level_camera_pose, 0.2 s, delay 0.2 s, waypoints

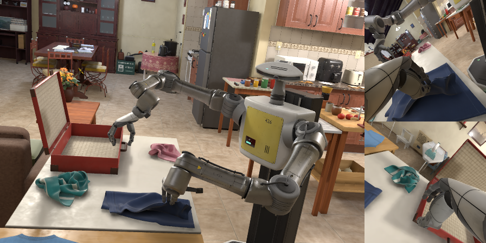R -213 580 1493, 0 100 0, -99 0 -11, 52, tips 13 17 134, 25 85 135, 6 85 135, -11 85 131. L 34 690 1208, -4 96 27, 14 28 -95, 0, tips 18 -45 132, 25 -59 135, 7 -59 134, -11 -55 132. Base. Camera 762, 3 29 96, 99 -11 0
R447645623500600500401500489052t500500500i500500500m500500500r500500500 L508673552496596527514528405000t500500500i500500500m500500500r500500500 B500500500

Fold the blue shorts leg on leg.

R447645623500600500401500489051m500499500r500499500 L508673551496596529514529405001t500492497i498507497m500502499
